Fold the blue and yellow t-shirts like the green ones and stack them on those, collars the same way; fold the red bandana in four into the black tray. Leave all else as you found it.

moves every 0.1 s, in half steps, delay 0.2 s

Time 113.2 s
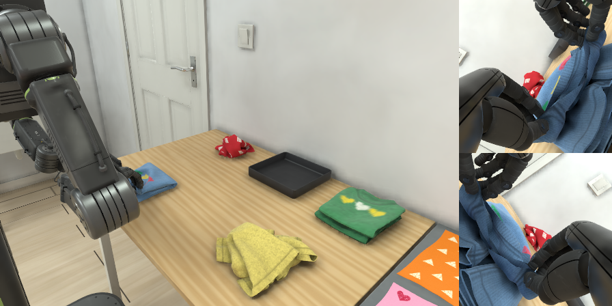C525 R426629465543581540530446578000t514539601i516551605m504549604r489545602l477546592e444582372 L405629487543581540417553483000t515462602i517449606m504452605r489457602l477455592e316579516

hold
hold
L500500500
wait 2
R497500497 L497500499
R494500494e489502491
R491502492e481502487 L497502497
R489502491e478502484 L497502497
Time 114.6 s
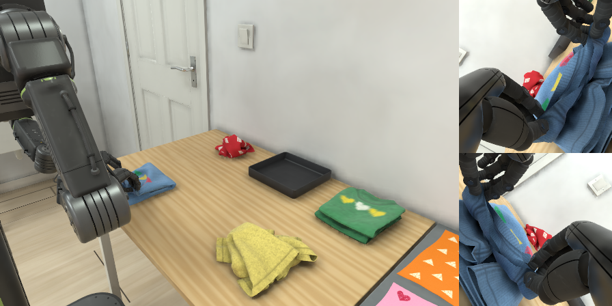C525 R424630463543581540530446578000t514539601i517551605m504549604r489545602l477546592e441583369 L405629487543581540417553483000t515462602i517449606m504452605r489457602l477455592e316579516

R500496500490500509500t498495501i499497499m500502500r500505500l499505500 L501496502491500511500t498511503m500498500r500493500l500494500
R501496502491500511500t498487503i500503500m500506501r500508500l500508500 L503496501489500512500t498514502i500495500m500494500r500493500l500495500
R503496501489500512500t498489503i500501500m500503501r500506500l500506500 L503496501489500512500t499507501i500496500m500497500r500496500l500495500
R503496501489500512500t499486502i501507500m500507501r500509500l500508500 L503496501488500510500t500506500i500494500m500494500r500493500l500493500
R503496501488500510500t500496501i500502500m500501500r500503500l500503500 L503496501490500509500t500501500i500498500m500498500r500497500l500496500
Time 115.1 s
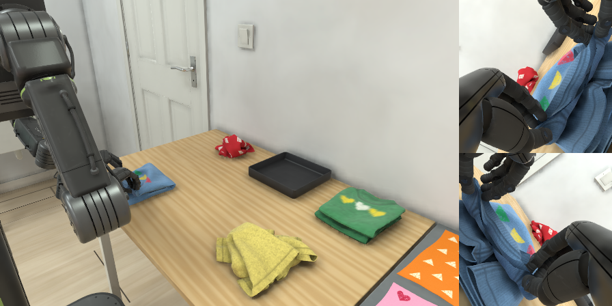C525 R423629463539585536532451581003t513534603i517550605m503550605r489549602l476550592e441582369 L405629487538585536414547480011t513472605i517449605m503449605r489449602l477449592e316578517

R503496501488500510500t500493500i500507500m500507500r500507500l500507500 L503496501490500509500t500505500i500494500m500494500r500494500l500493500
R503496503489500512500i500505500 L501496502489500512500t500504500
R503498503484498515500l500505500 L501498502484500517500
R504500505479498521500 L503500501480500523500
R501502504475496527500 L503502501475500527500
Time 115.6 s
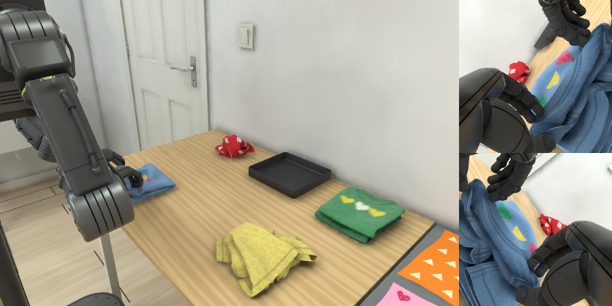C525 R424629463532590529536460584024t512521605i517558606m503558605r489558602l477560592e443582369 L405629487532590529411539477025t512480605i517442605m503442605r489442602l477440592e316578519

R502502506473496527500 L502502499473500529500
R500500506472496530500 L502502499472500530500
R499500504471496528500e532494530 L502500499473500527500
R493500498476496524500 L494500494476500524500
R486502490479494521500 L487502485479500521500e514492517
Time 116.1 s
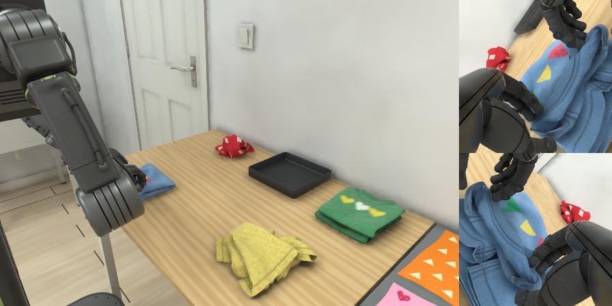C525 R424630464516598515539480590027t512519605i518559605m503560606r489560602l477562592e447581372 L405630487515598515406519472028t512481605i517440605m503440605r489440602l477438592e319576522

R481502485483494518500 L481502481483500518500e510494512
R480504481484494517500 L476504478484500517500
R480504481486496515500 L476504476486500515500
R480504481486496515500 L476504476486502515500
R477504480 L476504476
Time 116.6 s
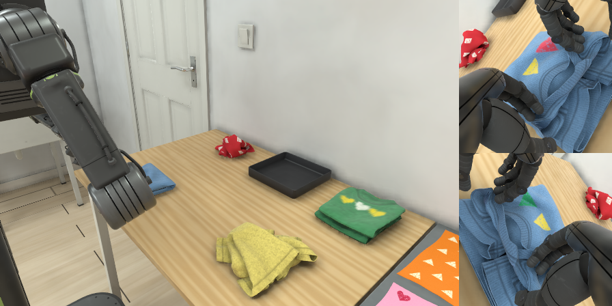C525 R421630462502600502538498593027t512519605i518559605m503560606r489560602l477562592e451580375 L403630485502600502404502471028t512481605i517440605m503440605r489440602l477438592e321575525

R476502478494496506500 L473502475494502506500
R474500477 L473500475497504503500
R473500475501496502500 L471500473
R473500475501496502500 L471500473500504500500
R475500474500496500500 L473498475500504500500
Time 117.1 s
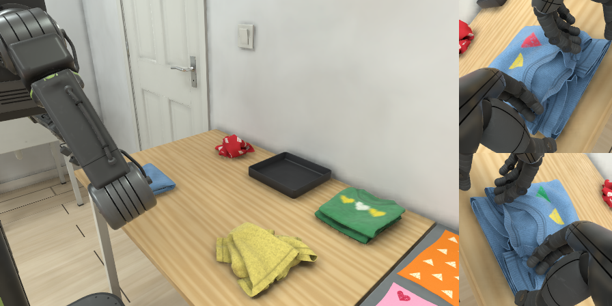C525 R417631458494600494535507593027t512519605i518559605m503560606r489560602l477562592e451579374 L397631479494600494404493472028t512481605i517440605m503440605r489440602l477438592e320575524

R483488478503494497500 L475488480503506497500
R490474480506494494500 L480476489506506494500
R495464483510494491500 L482464495509506489500
R499462484509494489500 L485460498509506489500
R500470487508496491500 L487470500508504491500
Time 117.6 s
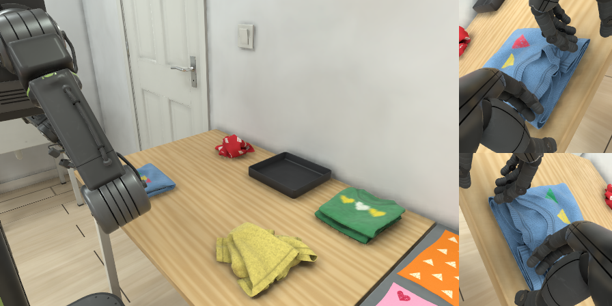C525 R413630454495600496532506595027t512519605i518559605m503560606r489560602l477562592e450579371 L392630476495600496403494475028t512481605i517440605m503440605r489440602l477438592e317574523

hold
hold
hold
hold
R505500517500510500500t501499500i500501500m500501500r500501500l500501500e498512520 L491492524500508500500
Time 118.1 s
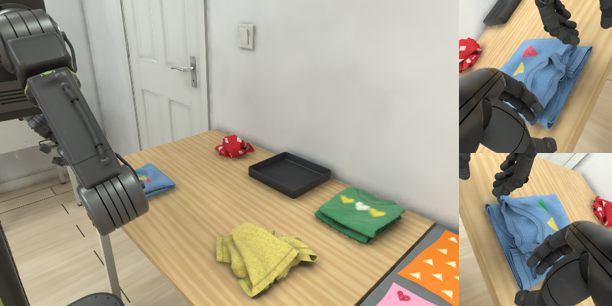C525 R413625452500600500530500595027t512519605i518559605m503560606r489560602l477562592e450577368 L391624476500600500403500478028t512481605i517440605m503440605r489440602l477438592e314572524

R511498534500522500500 L480486550500514500500
R515496550500530500500t500493500i500506500m500506500r500507500l500506500e468538539 L472478573500520500500
R517494555500534500500t500498500i500501500m500501500r500502500l500501500e449544539 L469476581500522500500
R518496557500534500500t500494500i500506500m500506500r500506500l500506500e433546535 L467476583500524500500
R518496557502536499500t500499500i500501500m500501500r500501500l500501500e396552524 L467476583500524500500
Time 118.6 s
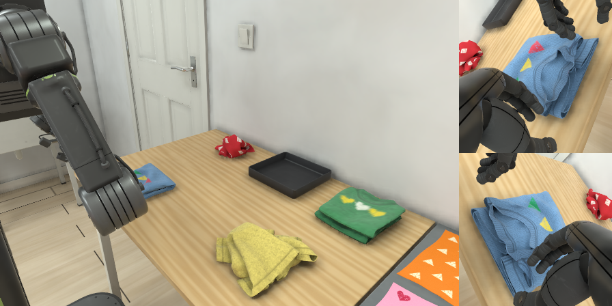C525 R414624456500600500538500593031t513518605i518561606m503561606r489561602l476564592e448580371 L388623481500600500401500484028t512481605i517440605m503440605r489440602l477438592e311566529

R518496557502536499500t500493500i500507500m500507500r500506500l501505500e364552519 L473476582500524500500
R519496555502536499500t500499500i500501500m500501500r500501500l501501500e344546523 L479478580500524500500t500501500i500499500m500499500r500499500l500499500
R520498550499536498500t500494500i500506500m500506500r500506500l500506500e344536531 L490484574500526500500
R521500546499536498500t500499500i500501500m500501500r500501500l500501500e360526541 L503488570500528500500t500502500i500498500m500498500r500498500l500498500
R519504540499534498500t500493500i500507500m500507500r500507500l500504500e385516548 L516492564500530500500
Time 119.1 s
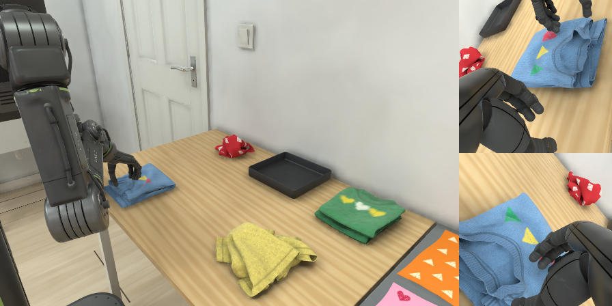C525 R418624468499600501558500581044t512511605i518568606m503568606r489568602l477569592e429590377 L383618498500600500400500500028t512481605i517440605m503440605r489440602l477438592e304544539

R517506535499532498500t500498500i500502500m500502500r500502500l500501500e410510547 L525494561500530500500t500502500i500498500m500498500r500498500l500498500
R516508531499528498500t500493500i500507500m500507500r500507500l500504499e432504544 L531496560499532498500
R515508527499526498500t500497500i500503500m500503500r500503500l500503499e444502542 L531498560499532498500t500502500i500498500m500498500r500498500l500498500
R514508525499526498500t500492500i500508500m500508500r501508500l500507498e454500541 L533498559499532498500
R512510526500526500500t500496500i500503500m500503500r501503500l500505498e459500542 L533498559500530500500t500502500i500498500m500498500r500498500l500498500
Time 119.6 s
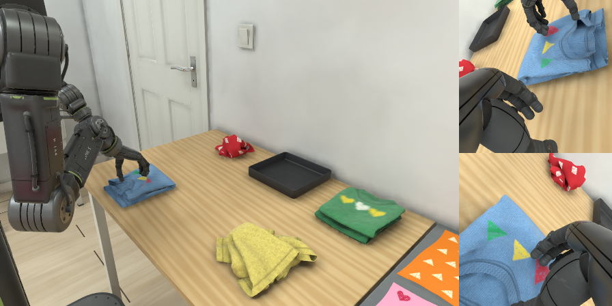C525 R422625477500600500576500565056t512505605i518574606m503574606r489575602l477574592e407593386 L386617512499600500403500523033t512483605i517437605m503438605r489437602l477436592e305535543

R512510526502526499500t500492500i500507500m500507500r500507500l500507497e461498542 L532496557500530500500
R512510524502526499500t500496499i500504499m500504499r500504500l500504498e463498543 L532496557502532499500t500502500i500498500m500498500r500498500l500498499
R513510523502526499500t500494499i500506499m500506499r500506500l500505498e465496542 L532496557501532497500
R511510522500526500500e469496543 L531496553499530498500
R509516516500524500500i500503500m500503500 L523496539499522498500l500499500
